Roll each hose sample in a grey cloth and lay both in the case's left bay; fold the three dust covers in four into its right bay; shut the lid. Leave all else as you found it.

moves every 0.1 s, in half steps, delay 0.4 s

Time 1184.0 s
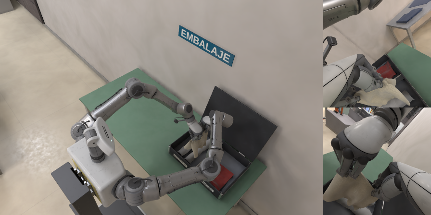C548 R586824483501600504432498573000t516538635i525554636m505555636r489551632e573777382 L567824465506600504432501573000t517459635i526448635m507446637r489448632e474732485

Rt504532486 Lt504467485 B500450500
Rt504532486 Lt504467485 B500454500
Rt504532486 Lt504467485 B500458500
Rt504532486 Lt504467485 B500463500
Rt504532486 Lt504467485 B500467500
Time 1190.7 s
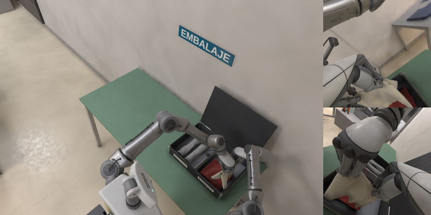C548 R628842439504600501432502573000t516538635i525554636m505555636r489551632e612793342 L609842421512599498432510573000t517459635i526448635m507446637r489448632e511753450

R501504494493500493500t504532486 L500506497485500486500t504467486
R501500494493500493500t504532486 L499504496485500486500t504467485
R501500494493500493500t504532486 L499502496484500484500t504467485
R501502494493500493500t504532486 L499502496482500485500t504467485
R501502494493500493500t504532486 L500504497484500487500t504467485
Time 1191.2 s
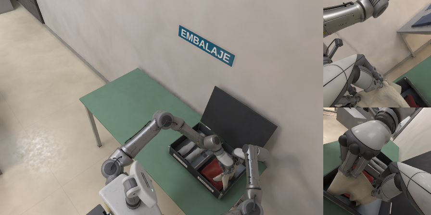C548 R630845438509599495432510573000t516538635i525554636m505555636r489551632e611793343 L611845420523596485434527571000t517459636i526448635m507446637r489448632e506766462

R501500494494500495500t504532486 L501504494485500486500t504467485
R500500493494500495500t504532486 L501504494484500484500t504467485
R500500493497500495500t504532486 L499502496489500488500t504467486
Rt504532486 L497500500t504467486
Rt504532486 Lt504467485
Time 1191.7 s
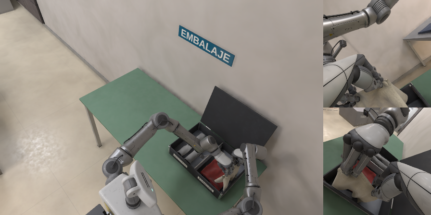C548 R631846436515598489433518572000t516538635i525554636m505555636r489551632e611792345 L612846418536589472439545565000t517459635i526448635m507446637r489448632e501782471

R497498500t504532486 Lt504467485
Rt504532486 Lt504467485
Rt504532486 Lt504467485
Rt504532486 Lt504467485
Rt504532486 Lt504467485
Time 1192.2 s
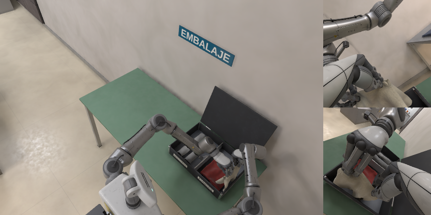C548 R632846435517598487433521572000t516538635i525554636m505555636r489551632e611791345 L613846418540586468442551563000t517459635i526448635m507446637r489448632e499788473

Rt504532486 Lt504467485
Rt504532486 Lt504467485
Rt504532486 Lt504467485
Rt504532486 Lt504467485
R498498497499498498500t504532486 L503500493497498500500t504467485
R500498493499494498500t504532486 L507500485497494500500t504467485
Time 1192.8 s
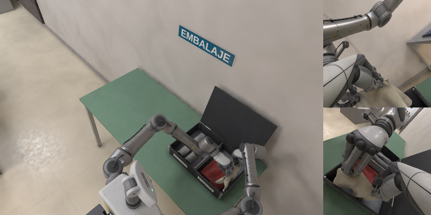C548 R632846435517598487433521572000t516538635i525554636m505555636r489551632e611791345 L613846418540586468442551563000t517459635i526448635m507446637r489448632e500788473

R501498492500490500500t504532486 L510502483498490497500t504467485
R501498492500490500500t504532486 L512502482498490497500t504467485
R503500493500492500500t504532486 L512500482498490497500t504467485
R503498493500492500500t504532486 L512500482498490497500t504467485
R499500496499492498500t504532486 L506504488499492498500t504467485
R494502499t504532486 L499508496500494500500t504467485
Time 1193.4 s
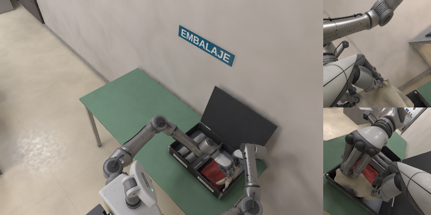C548 R633846434518598488430521568000t516538635i525554636m505555636r489551632e611792345 L615847415542585468439553559000t517459635i526448635m507446637r489448632e500793473

R491504501500498500500t504532486 L496506501t504467485
R492504503500498500500t504532486 L494508502499498498500t504467485
R492506503500496500500t504532486 L497508502t504467485
R492506503t504532486 L497508502500496500500t504467485
R491504504t504532486 L493506505t504467485
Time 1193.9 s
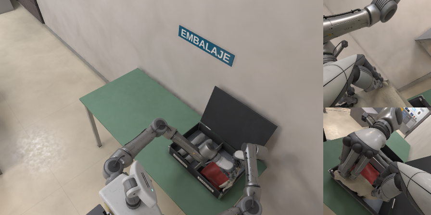C548 R633847434519598489426522564000t516538635i525554636m505555636r489551632e610792346 L618848412545584470435554554000t517459635i526448635m507446637r489448632e500799472

R489504508t504532486 L489506508501500502500t504467485
R487506509500502500500t504532486 L485506510501502502500t504467485
R487506509t504532486e494500519 L485506510501502502500t504467485
R489506508499502498500t504532486 L485506510502502503500t504467485
R489504508t504532486 L485506510502504503500t504467485
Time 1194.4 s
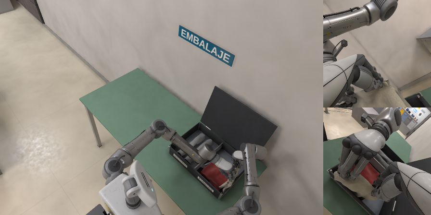C548 R632849435519598489425521562000t516538635i525554636m505555636r489551632e610794347 L617851413546584471434554553000t517459635i526448635m507446637r489448632e499802473

R490502507500502500500t504532486 L489502508t504467485
Rt504532486 Lt504467485
Rt504532486 Lt504467485
R496498498t504532486 Lt504467485
Rt504532486 Lt504467485
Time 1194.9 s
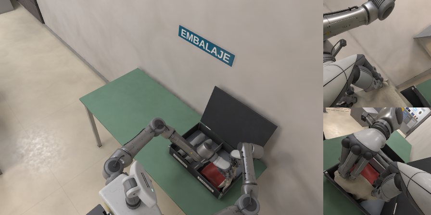C548 R630851438519598488426522563000t516538635i525554636m505555636r489551632e609794349 L614853416543586471435552555000t517459635i526448635m507446637r489448632e498799475

Rt504532486 Lt504467485
Rt504532486 Lt504467485
Rt504532486 Lt504467485
Rt504532486 Lt504467485
Rt504532486 Lt504467485
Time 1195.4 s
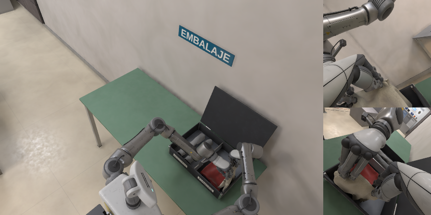C548 R629851438518598488426522564000t516538635i525554636m505555636r489551632e609794349 L614853416543586471435551555000t517459635i526448635m507446637r489448632e498799475

Rt504532486 Lt504467485
Rt504532486 Lt504467485
Rt504532486 Lt504467485
Rt504532486 Lt504467485
Rt504532486 Lt504467485
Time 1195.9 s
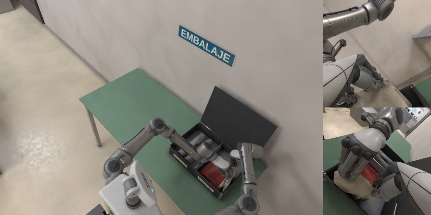C548 R629851438518598488426522564000t516538635i525554636m505555636r489551632e609794349 L614853416543586471435551556000t517459635i526448635m507446637r489448632e498799475

Rt504532486 Lt504467485
R496498501t504532486 L496498501t504467485
R490500507t504532486 L489502508503500500500t504467485
R484504512500502500500t504532486 L482504515505502504500t504467485
R482506515502504499500t504532486 L479504519505504504500t504467485
